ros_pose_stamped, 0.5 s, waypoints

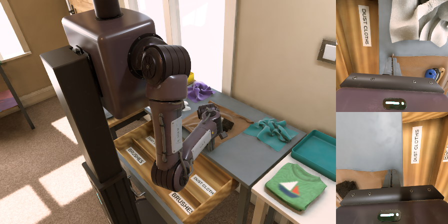R 329 -136 819, 10 -1 -99, -99 0 -10, 2. L 333 113 819, 11 0 -99, 99 0 11, 2. Base. Camera -245 -682 1613, 45 67 -59, 78 -61 -10
right_pose: {position: {x: 0.3288, y: -0.1362, z: 0.8194}, orientation: {x: -0.705, y: 0.708, z: -0.038, w: 0.034}}
right_gripper: {position: 0.0019}
left_pose: {position: {x: 0.3330, y: 0.1128, z: 0.8187}, orientation: {x: 0.706, y: 0.707, z: 0.037, w: 0.037}}
left_gripper: {position: 0.0019}
base: {forward: 0.0000, left: 0.0000, turn_left: 0.000}

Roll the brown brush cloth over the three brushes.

right_pose: {position: {x: 0.3286, y: -0.1361, z: 0.8189}, orientation: {x: -0.705, y: 0.708, z: -0.037, w: 0.033}}
right_gripper: {position: 0.0170}
left_pose: {position: {x: 0.3329, y: 0.1129, z: 0.8182}, orientation: {x: 0.705, y: 0.707, z: 0.037, w: 0.037}}
left_gripper: {position: 0.0170}
base: {forward: -0.0001, left: 0.0000, turn_left: 0.000}
